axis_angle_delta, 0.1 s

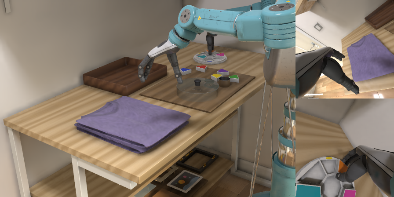R 469 -570 30, 0 0 -100, 19 -98 0, 36, tips 15 18 124, 21 69 125, 4 69 126. L 430 390 233, 0 0 -100, -100 0 0, 96, tips 15 12 123, 21 -106 124, 4 -106 125. Base. Camera 55 1531 698, 32 -86 -40, -94 -33 -4

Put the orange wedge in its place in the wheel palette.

right position: 0.0 0.0 0.1; gripper: 3.8; thumb: 0.0 -0.1 0.0; index: 0.0 0.1 0.0; middle: 0.0 0.1 0.0
base: 0.0 0.0 0.0
